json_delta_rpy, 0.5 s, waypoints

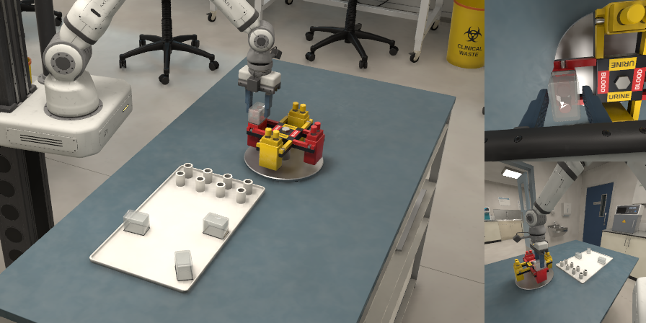R 577 107 141, 0 0 -100, 97 -26 1, 46. Base. Camera 920 -1674 1093, -18 83 -53, 97 23 3

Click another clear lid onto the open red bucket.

{"arm": {"position": {"x": -0.7, "y": -5.2, "z": 45.8}, "grip": 0.47}, "base": {"forward": -0.1, "left": 0.0, "turn_left": 0.0}}
